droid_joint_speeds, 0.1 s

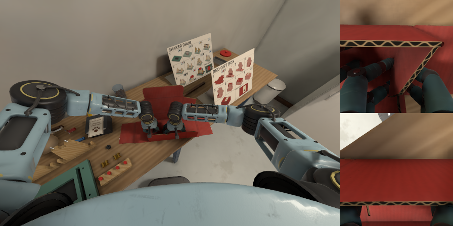R joints 58 25 -91 93 60 -77 -20, 408 -57 14, 1 0 -100, -3 100 0, 112, tips 19 -66 131, 19 66 131, -19 67 132, -19 -66 131. L joints 87 20 -125 94 78 -54 -9, 433 79 20, 8 1 -100, -3 100 0, 0, tips 18 4 129, 19 -10 129, -19 -2 127, -19 12 130. Torso joints 812. Base. Head -5 56. Camera 119 -5 651, 56 -5 -83, -9 -100 0

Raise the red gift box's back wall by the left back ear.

[0.00, 0.00, 0.00, 0.00, 0.00, 0.00, 0.00, 0.09, 0.000, 0.000, 0.000, 0.000, 0.000, 0.000, 0.000, 0.000, 0.000, 0.000, 0.000, 0.000, 0.05, -0.01, -0.13, 0.27, -0.60, 0.05, 0.56, 1.00, 0.000, 0.000, 0.000, 0.000, 0.000, 0.000, 0.000, 0.000, 0.000, 0.000, 0.000, 0.000, 0.000, 0.000, 0.000, 0.00, 0.00, 0.00]
